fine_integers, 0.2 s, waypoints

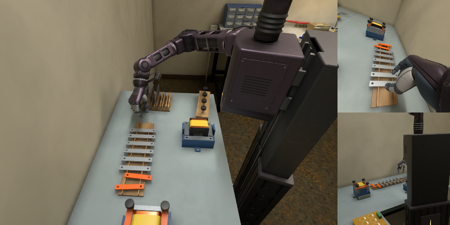R 430 13 109, -31 8 -95, 18 98 3, 16, tips 13 19 104, 13 60 105, 5 37 62, -8 34 56, -18 33 50. Base. Camera 117 565 662, 25 -71 -66, -94 -34 1
43005,1261,10923,-2499,-28079,-808,1643,1269,1929,10449,1296,5970,10522,531,3693,6234,-825,3375,5569,-1751,3323,5000,0,0,0

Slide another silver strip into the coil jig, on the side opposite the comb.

44716,2863,10080,1316,-28890,-343,1651,1257,1908,10449,1294,5964,10549,458,3695,6247,-772,3350,5562,-1760,3332,4940,-13,-3,1
